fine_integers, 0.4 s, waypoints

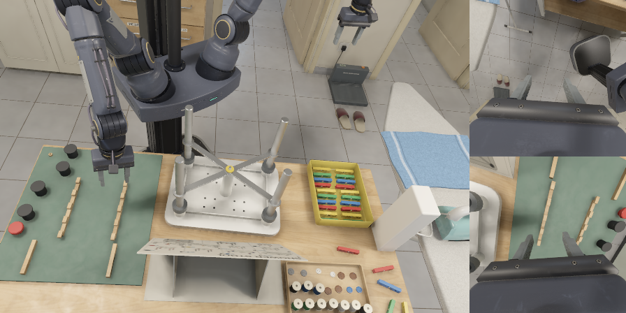R 369 -428 162, 6 -14 -99, -27 -96 12, 60. L 365 506 382, 0 0 -100, -46 -89 0, 65. Base. Camera 981 -544 1061, -44 43 -79, 57 81 13
36923,-42781,16172,29831,-3974,1201,5972,36495,50571,38250,30501,-7511,30,6519,0,0,0

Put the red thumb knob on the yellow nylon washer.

32841,-57650,11707,29785,-6248,597,5972,36509,50541,38257,30515,-7515,22,6519,0,0,0
